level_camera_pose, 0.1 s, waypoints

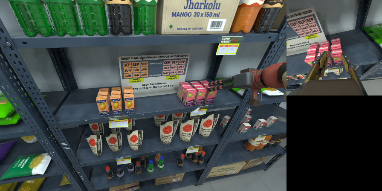R 372 274 516, -18 59 79, 98 15 11, 50. Base. Head -10 32. Camera 397, 0 53 85, 100 0 0
R593569379482559579598515511050 B500500500 E500500

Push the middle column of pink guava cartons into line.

R588565379474556579590543499050 B500501500 E500501
